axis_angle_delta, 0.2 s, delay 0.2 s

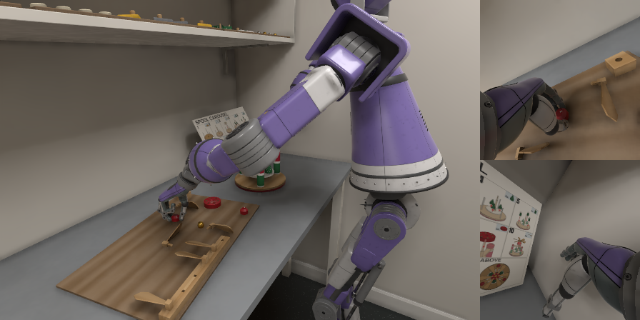R 490 -400 172, 27 -32 -91, 59 -69 42, 96, tips 15 -12 123, 21 106 124, 4 106 125, -13 107 122. L 500 346 29, 0 0 -100, -91 -41 0, 21, tips 15 -29 124, 24 -66 125, 6 -65 125, -10 -40 62. Base. Camera -135 899 501, 53 -78 -33, -84 -54 -4

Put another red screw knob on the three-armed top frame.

right position: 0.0 0.0 0.0; thumb: 0.0 0.0 0.0; index: 0.0 0.0 0.0; ring: 0.0 0.0 0.0
left position: -0.2 -0.8 3.2; rotation: -0.09 -0.24 -0.97 0.3; gripper: 0.6; thumb: 0.1 -1.1 -0.3; index: -0.1 0.6 -0.1; middle: 0.0 0.6 -0.2; ring: 0.0 -0.1 -0.4
base: 0.0 0.0 0.0
